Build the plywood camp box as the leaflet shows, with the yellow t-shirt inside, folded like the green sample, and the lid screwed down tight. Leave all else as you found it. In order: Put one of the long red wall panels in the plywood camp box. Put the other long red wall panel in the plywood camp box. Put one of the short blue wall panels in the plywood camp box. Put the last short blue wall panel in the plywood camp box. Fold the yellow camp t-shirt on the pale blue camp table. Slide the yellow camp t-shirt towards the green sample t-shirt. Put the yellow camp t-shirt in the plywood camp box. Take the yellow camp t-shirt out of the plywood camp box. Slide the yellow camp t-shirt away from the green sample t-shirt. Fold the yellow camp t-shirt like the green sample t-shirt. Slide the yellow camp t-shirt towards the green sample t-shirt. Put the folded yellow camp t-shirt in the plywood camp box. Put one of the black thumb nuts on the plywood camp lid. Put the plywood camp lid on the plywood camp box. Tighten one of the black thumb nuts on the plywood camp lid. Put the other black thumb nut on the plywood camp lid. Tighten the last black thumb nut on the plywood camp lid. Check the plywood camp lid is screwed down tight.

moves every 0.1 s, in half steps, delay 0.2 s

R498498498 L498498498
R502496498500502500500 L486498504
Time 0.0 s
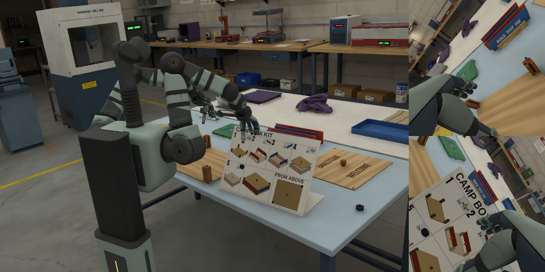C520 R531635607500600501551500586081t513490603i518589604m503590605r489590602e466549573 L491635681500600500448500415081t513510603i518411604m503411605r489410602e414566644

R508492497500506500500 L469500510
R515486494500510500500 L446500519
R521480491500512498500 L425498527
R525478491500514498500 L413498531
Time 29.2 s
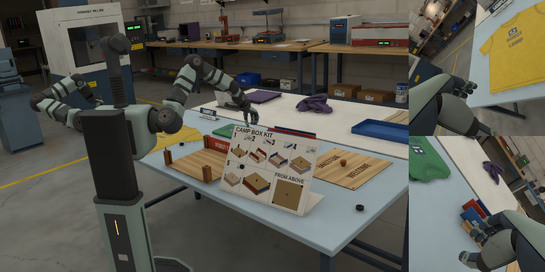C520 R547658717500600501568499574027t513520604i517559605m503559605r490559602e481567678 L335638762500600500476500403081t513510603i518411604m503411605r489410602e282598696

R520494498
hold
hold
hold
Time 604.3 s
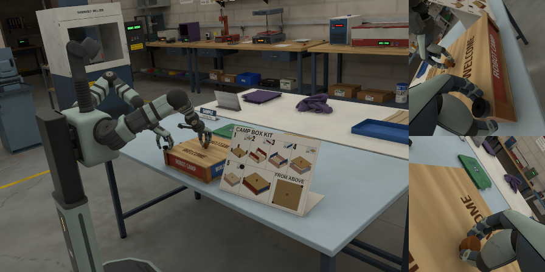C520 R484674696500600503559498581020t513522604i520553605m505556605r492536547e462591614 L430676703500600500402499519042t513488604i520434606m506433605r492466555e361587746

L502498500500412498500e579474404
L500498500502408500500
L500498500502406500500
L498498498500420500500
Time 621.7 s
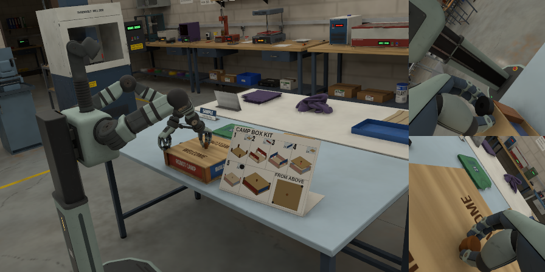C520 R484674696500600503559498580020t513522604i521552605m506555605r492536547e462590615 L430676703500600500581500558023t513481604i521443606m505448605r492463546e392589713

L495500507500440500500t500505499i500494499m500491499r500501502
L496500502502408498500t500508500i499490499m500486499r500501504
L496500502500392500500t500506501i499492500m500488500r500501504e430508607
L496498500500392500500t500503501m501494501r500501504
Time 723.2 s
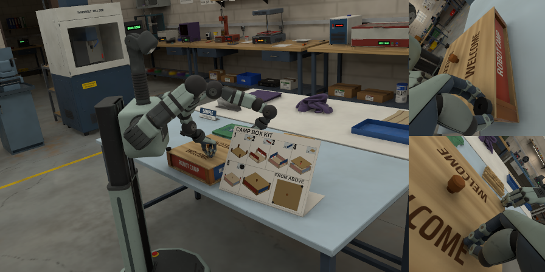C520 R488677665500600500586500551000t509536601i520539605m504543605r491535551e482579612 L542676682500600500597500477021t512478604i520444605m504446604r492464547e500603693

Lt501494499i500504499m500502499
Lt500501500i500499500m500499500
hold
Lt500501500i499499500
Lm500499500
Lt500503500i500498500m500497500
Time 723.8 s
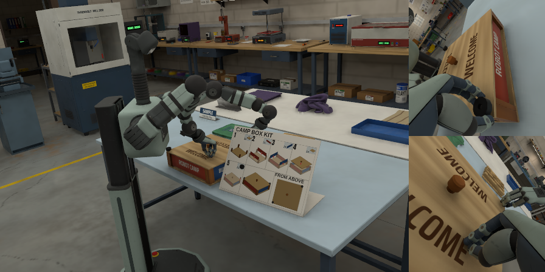C520 R489677665500600500586500551000t509536601i520539605m504543605r491535551e482579612 L542676682500600500597499475025t512480604i520442606m504444605r492464547e500603693

Lt501506500i500494500m500493500r500501502
Lt501509500i500490500m501488500r500501504
Lr500501504
Lm501495500r500501505
Li500499500r500501505
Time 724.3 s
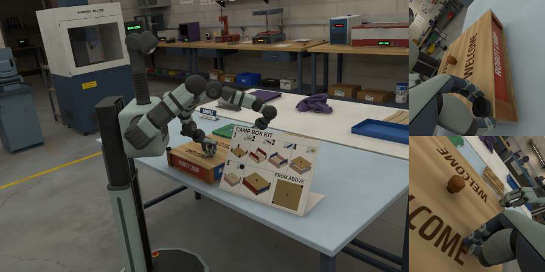C520 R489677665500600500586500551000t509536601i520539605m504543605r491535551e482579612 L542676682500600500597499475036t512485604i520436606m504437605r492465549e500603693

hold
Rt499500500 L496496498
hold
L498490498
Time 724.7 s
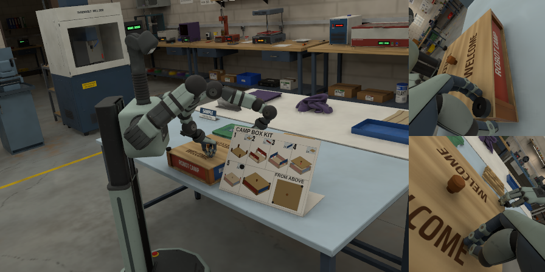C520 R489677665500600500586500551000t509536601i520539605m504543605r491535551e482579612 L542676682500600500597499475045t513489604i520431606m505432605r492466555e500603693

L498484500500498500500
L498484502500484500500
Rt500500499 L498488502500466500500
Rm500501500 L500494502500436500500
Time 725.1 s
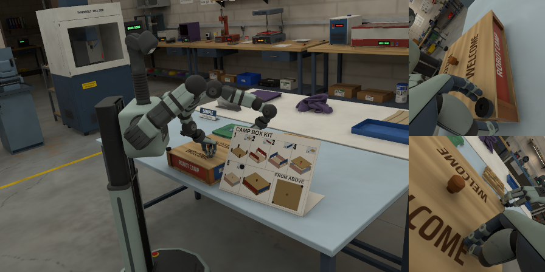C520 R489677665500600500586500551000t509536601i520539605m504543605r491535551e482579612 L542674682501600500597499476046t513490604i520431606m505432605r492466555e500602693

L498498502500412500500
L496498502500400500500
Rt499500500m500501501 L496498500500398500500
L498498498500398500500
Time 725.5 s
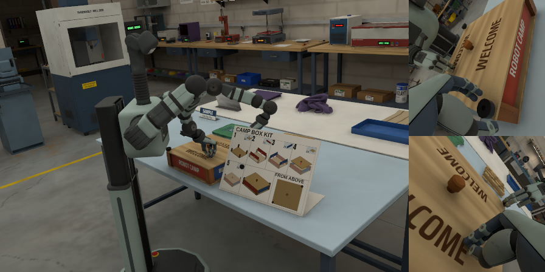C520 R489677665500600500586500551000t509536600i520539604m504543604r491535551e482579612 L542673683500600500598500520046t513490604i520431606m505432605r492466555e501600702

L498498498500396500500
L498498498500396500500
Rt499501500 L498498498500396500500
L498498498500398498500
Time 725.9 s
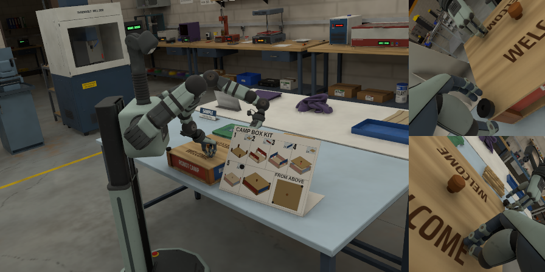C520 R489677665500600500586500551000t509535601i520539604m504543604r491535551e482579612 L542673683500600500556500583046t513490604i520431606m505432605r492466555e496593721

L498500496500398498500
Rm500500501 L500500496500398500500e466496552
L500498498500398500500
L500498498502398500500
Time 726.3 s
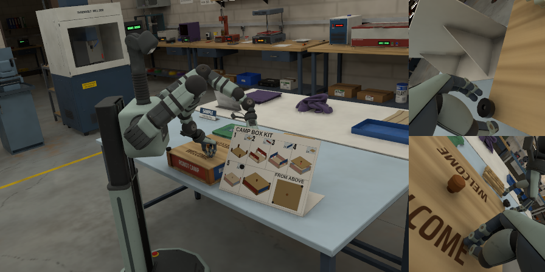C520 R489677665500600500586500551000t509536601i520539604m504543604r491535551e482579612 L542673683500600500481500598046t513490604i520431606m505432605r492466555e487588738

L500498498502396500500
L500498498500396498500
L500498498500398498500
L500498498500398498500e534478401
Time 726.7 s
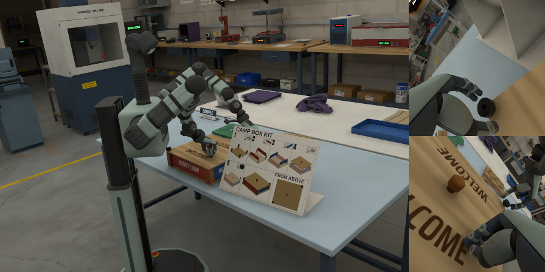C520 R489677665500600500586500551000t509536601i520539604m504543605r491535551e482579612 L542673683499600500418499558046t513490604i520431606m505432605r492466555e483585741

L500498498502402498500
L500502498502422498500
L500506496500448500500
L498510498500466500500
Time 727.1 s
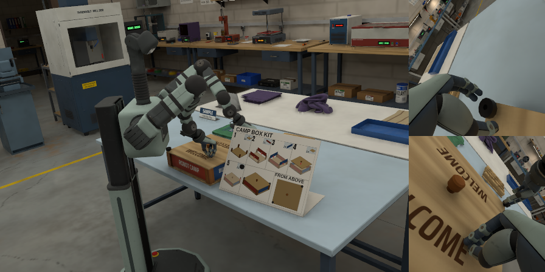C520 R489677665500600500586500551000t509536601i520539604m504543605r491535551e482579612 L542673683500600500401500487046t513490604i520431606m505432605r492466555e489580722

L498512500500476500500
L498508500
L498502498500496500500
L498500498
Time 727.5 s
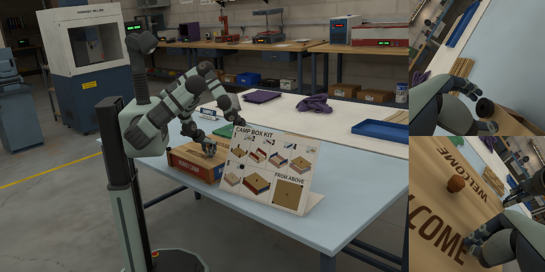C520 R489677665500600500586500551000t509535601i520539604m504542605r491535551e482579612 L542675683501600500409501459046t513490604i520431606m505432605r492466555e492581711

hold
Lt500498500i500501499
Lt500495500i500505499m500504500
L498500496t500495500i500505500
Lt500495500i500504500m500504500
Lt500496500i500504500m500504500
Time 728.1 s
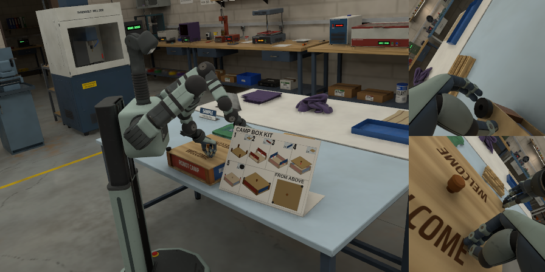C520 R489677665500600500586500551000t509535601i520539604m504543605r491535551e482579612 L542675683501600500410501457043t513488604i519433605m505432605r492466555e493582711

Rm500501501 Lt500496500i500504500m500504500
Lt500496500i500504500m500504500
Lt500496500i500504500m500504500
Lt500496500i500504500m500504500
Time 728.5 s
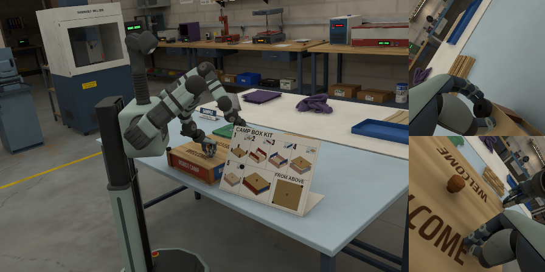C520 R489677665500600500586500551000t509535601i520539604m504543605r491535551e482579612 L542676683501600500410501457032t513483604i519439605m505438605r492466555e493582710

Lt500496500i500504500m500504500
Lt500501500i500499500m500504500
Lt500497499i500501500m500501500
Lt501486496i499506498m500504498r500500499
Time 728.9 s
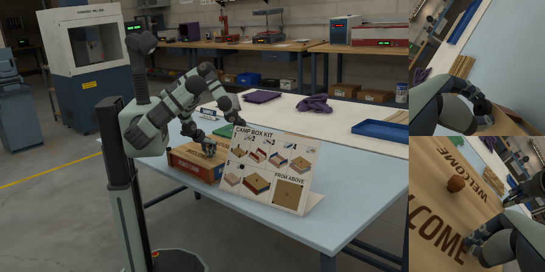C520 R489677665500600500586500551000t509535601i520539604m504543605r491535551e482579612 L542675683501600500410501457026t513481605i520442605m505443605r492466555e493582710

Lt502477493i499511497m500508497r500500497
Lt501482495i499508498m500507497
L500498500500504500500t501482495i499508498m499508497
L500498500500534500500r500500498
L498498500500570500500t502481494i499508498r500500498
L498498500500590500500t502479493i499509498m500509497r500500498e475508612
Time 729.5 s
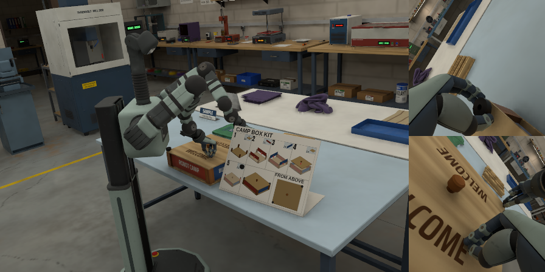C520 R489677665500600500586500551000t509535601i520539604m504543605r491535551e482579612 L542676683501600500409500458022t513478604i520443605m505443604r492466552e493582711

L498500500500594500500t501477492i499511497m500510496r500500498
L500500500500594500500t501477492r500500498
L500498500500596500500r500499498
L500498498498596500500t500477491
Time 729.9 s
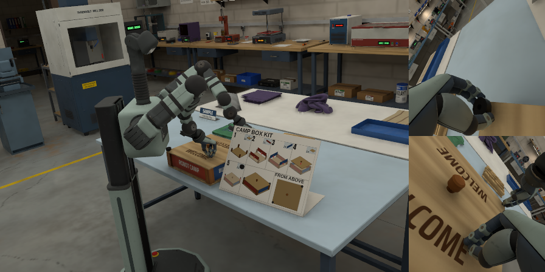C520 R489677665500600500586500551000t509535601i520539604m504543605r491535551e482579612 L542676683500600500401500515021t514477604i520444605m504444604r492466550e488583731

L498498498498596498500
L498498498500596498500
L500498498500596500500t499477492r500499499
L500498498500592500500
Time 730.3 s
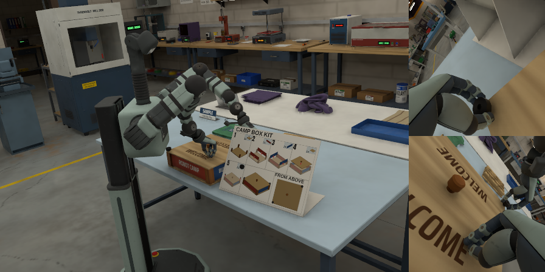C520 R489677665500600500586500551000t509535601i520539604m504542605r491535551e482579612 L542676683500600500434500575021t515477604i520444605m504444604r492465548e484587742

L498498498500592500500
L498498498500594500500
L498498498500592500500
L498498498500592500500
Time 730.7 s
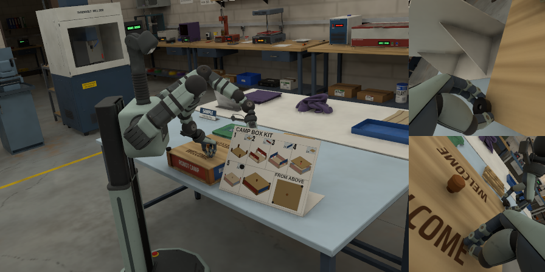C520 R489677665500600500586500551000t509535601i520539604m504543605r491535551e482579612 L542676683500600500499500600021t514477604i520444605m504443604r492464547e490590735

L498498498500594500500
L498498498500594500500
Ri500501500 L498498498500592500500
L498498498502592500500
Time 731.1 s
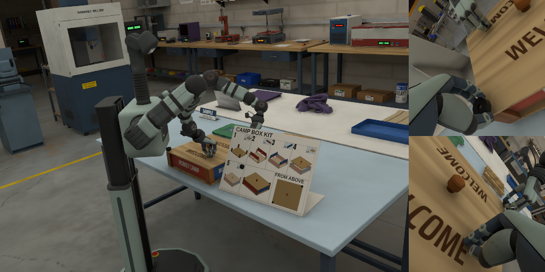C520 R489677665500600500586500551000t509535601i520539604m504543605r491535551e482579612 L542676683501600500564500577021t514477604i520444605m504443604r492464547e498595718

L498496498502592500500
L496496498500592500500e503522427
Rt500501500 L496498498500588500500t499478492m501512496
L496496498502558500500
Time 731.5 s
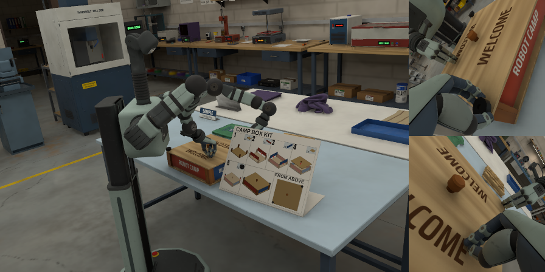C520 R489677665500600500586500551000t509535601i519537604m504542605r491535551e482579612 L542676683501600500598499518021t513477604i520444605m504443605r492464547e501603702

hold
L496496500500502500500
hold
hold
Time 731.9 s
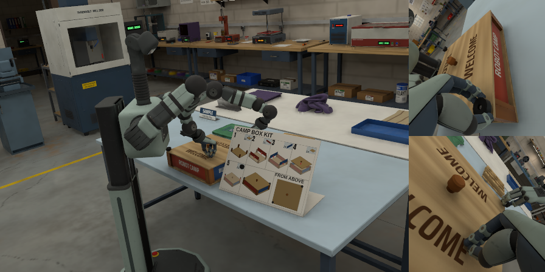C520 R489677665500600500586500551000t509535601i519537604m504543605r491535551e482579612 L542676683500600500597500475021t513477604i520444605m506443605r492464547e500603693

hold
hold
Rt500501499 L494496501
hold
hold
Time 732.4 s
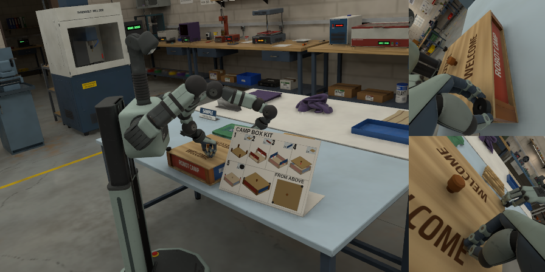C520 R489677665500600500586500551000t509535601i519537604m504542605r491535551e482579612 L542676683500600500597500475021t512477604i520444605m506443605r492464547e500603693

Lt501481494i498508498m500509497
Lt500493498i499503499m500504499
Lt500501500i500499500m500499500
hold
Li500499500m500499500
Lt500499500i500499500m500499500
Lt500501500i500497500m500497500
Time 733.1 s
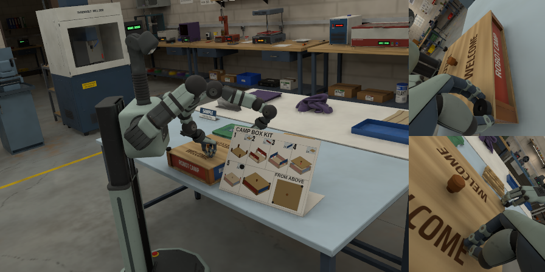C520 R489677665500600500586500551000t509535601i519537604m504543605r491535551e482579612 L542675683500600500597500475025t512480605i520443605m506442605r492464547e500603693

Lt500506499i500494500m500494500r500501502
Lt500510499i500491500m500491500r500501504
Li500491500m500492500r500501504
Lt501505500r500501505
Rt500502500 Lr500501504
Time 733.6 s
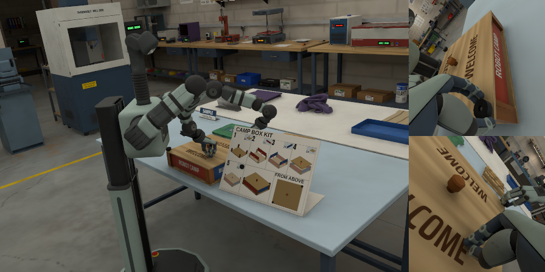C520 R489677665500600500586500551000t509535601i519538604m504543605r491535551e482579612 L542675683500600500597500475036t512485604i520437605m506436605r492465549e500603693

Lr500500503
Lr500500502
L498496498
L498490498
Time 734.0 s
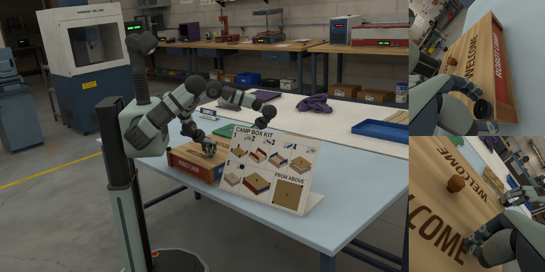C520 R489677665500600500586500551000t509535601i519538604m504543605r491535551e482579612 L542675683500600500597500475046t513490604i520432605m506431605r492466554e500603693

L496484500500498500500
L496484500500486500500
L498486500500470500500
L498492500500440500500
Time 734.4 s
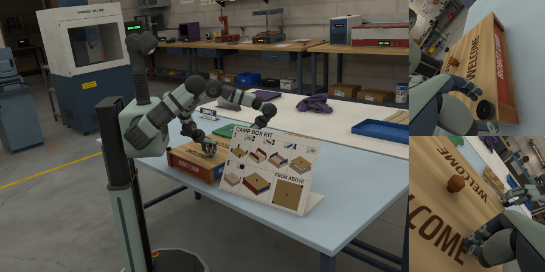C520 R489677665500600500586500551000t509535601i519538604m504543605r491535551e482579612 L542673683500600500597500477046t513490604i520432605m506431605r492466555e500602693

L498496500500412498500
L496498500500398500500
L496498498500398500500
L498500498500398500500
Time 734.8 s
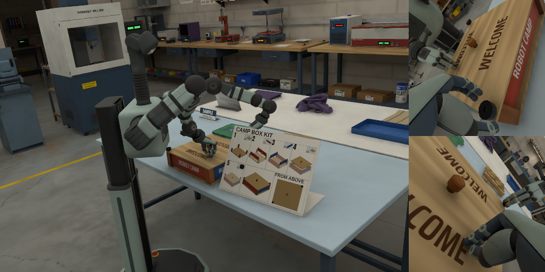C520 R489677665500600500586500551000t509535601i519538604m504543605r491535551e482579612 L542672683501600500596499528046t513490604i520432605m506431605r492466555e500599702

L498498498500398500500
L498498500500396500500
L498498498500396498500
L498498498500396498500e458486586
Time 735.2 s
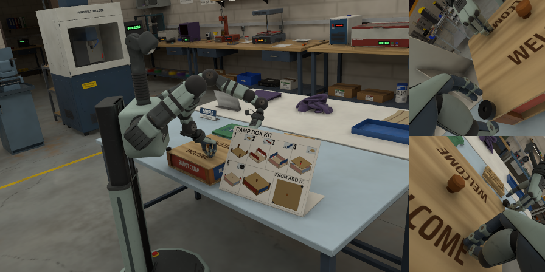C520 R489677665500600500586500551000t509535601i519538604m504543605r491535551e482579612 L542672683500600500550500587046t513490604i520432605m506431605r492466555e496593721

L498498498500398500500
L498500498500398500500
L500500496500398498500
Rm500501500 L500498498502396498500
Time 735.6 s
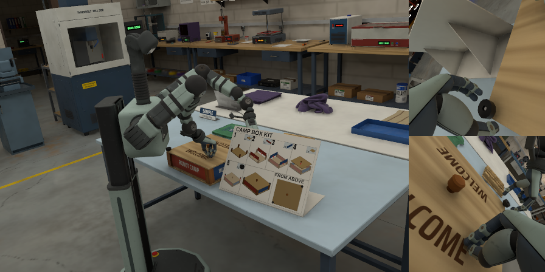C520 R489677665500600500586500551000t509535601i519538604m504543605r491535551e482579612 L542672683500600500474500597046t513490604i520432605m506431605r492466555e487588739

L500498498502398500500
L500498498500398500500e513478458
Rm500500501 L502498498500400498500
L500498498500400498500
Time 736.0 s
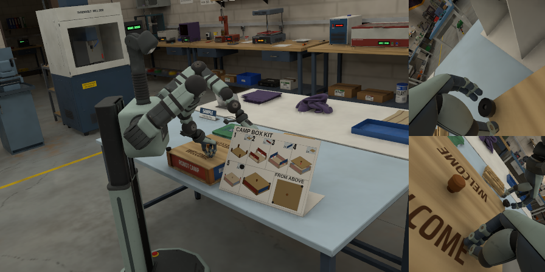C520 R488678665500600500586500551000t509535601i519539604m504543604r491535551e482579612 L542672683499600500414499552046t513490604i520432605m506431605r492466555e483584741

L500498498500402500500
L500500498502418498500
L500504498502442498500
L498510498500462500500
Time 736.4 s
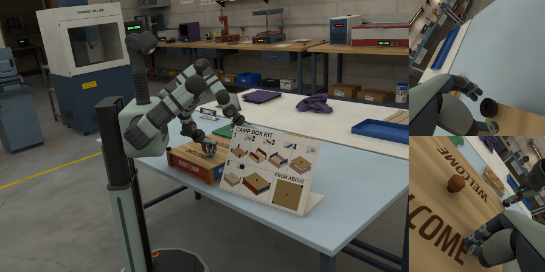C520 R489677665500600500586500551000t509535601i519539604m504543604r491535551e482579612 L542672683500600500402500483046t513490604i520432605m506431605r492466555e488579723

L498516498500474500500
L498512500500486500500
hold
hold
